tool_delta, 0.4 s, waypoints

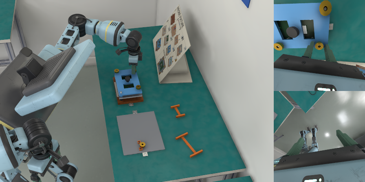R -287 990 620, 0 100 0, -29 0 -96, 110. L -11 1249 1451, 0 100 0, 7 0 100, 36. Base. Camera 1337, 0 70 72, 100 0 0

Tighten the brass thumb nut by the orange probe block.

L500500501500500477500
